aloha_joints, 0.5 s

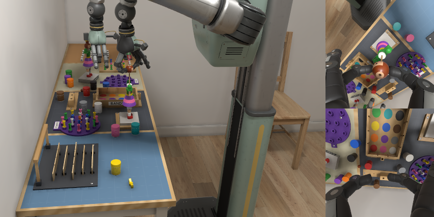R joints 114 53 -124 106 -72 10 40, 509 -330 192, 0 1 -100, -17 99 0, 28, tips 0 -24 129, 23 102 130, 0 22 131, -23 102 129. L joints 111 -3 -104 104 -67 21 57, 380 -102 231, -8 -3 -100, 77 64 -8, 27, tips 0 24 128, 23 -83 143, 0 -20 131, -23 -88 140. Torso joints 786. Base. Camera 479 1218 723, -16 -88 -44, -99 16 5
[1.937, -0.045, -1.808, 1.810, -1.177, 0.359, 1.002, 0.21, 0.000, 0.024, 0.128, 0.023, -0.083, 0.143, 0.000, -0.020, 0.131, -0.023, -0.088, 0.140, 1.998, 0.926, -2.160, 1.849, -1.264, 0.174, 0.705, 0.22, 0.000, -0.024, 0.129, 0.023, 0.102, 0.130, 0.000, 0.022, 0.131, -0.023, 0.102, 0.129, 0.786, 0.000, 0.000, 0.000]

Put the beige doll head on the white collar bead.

[1.920, -0.048, -1.820, 1.806, -1.168, 0.344, 0.994, 0.10, 0.000, 0.020, 0.127, 0.023, -0.083, 0.143, 0.000, -0.013, 0.128, -0.023, -0.089, 0.140, 1.998, 0.927, -2.160, 1.849, -1.264, 0.174, 0.705, 0.23, 0.000, -0.024, 0.129, 0.023, 0.103, 0.129, 0.000, 0.023, 0.131, -0.023, 0.102, 0.129, 0.786, 0.000, 0.000, 0.000]
